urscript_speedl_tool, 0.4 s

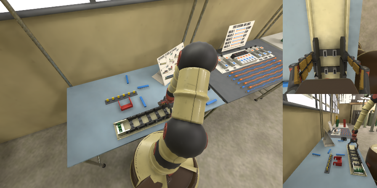R 211 873 455, 0 100 0, 37 0 -93, 109. Base. Camera 1732, 0 81 59, 100 0 0

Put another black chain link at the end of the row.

speedl(in_tool([-0.002, 0.000, 0.007, 0.00, 0.00, 0.00]), a=5)
rq_move(20)
set_base([0.000, 0.000, 0.000])
